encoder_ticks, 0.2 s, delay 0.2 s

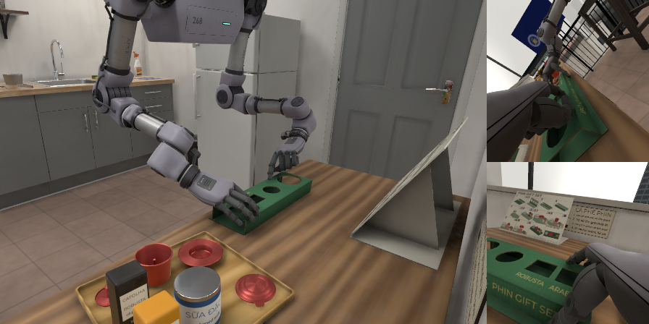R joints -32 1 113 48 -33 -24, 317 -160 35, 23 49 -84, 96 3 28, 96, tips 15 -13 122, 26 103 125, 5 118 120, -17 120 114, -39 98 105. L joints -18 -1 112 51 -85 -99, 299 104 40, 23 -26 -94, 8 97 -25, 0, tips 33 -78 95, 26 -109 122, 5 -40 64, -11 -38 59, -27 -36 55. Torso joints 573. Base. Camera 789 -737 435, -58 74 -34, 78 63 3
1679,2061,3334,2597,1671,1771,96,15,-13,122,26,103,125,5,118,120,-17,120,114,-39,98,105,1847,2034,3320,2631,1079,924,0,33,-78,95,26,-109,122,5,-40,64,-11,-38,59,-27,-36,55,573,0,0,2048

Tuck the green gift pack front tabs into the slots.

1685,2058,3332,2587,1665,1780,96,15,-28,116,28,124,111,5,128,111,-19,131,104,-43,116,94,1846,2029,3322,2618,1075,921,0,33,-78,95,26,-104,123,5,-40,64,-11,-38,58,-27,-37,55,573,0,0,2048
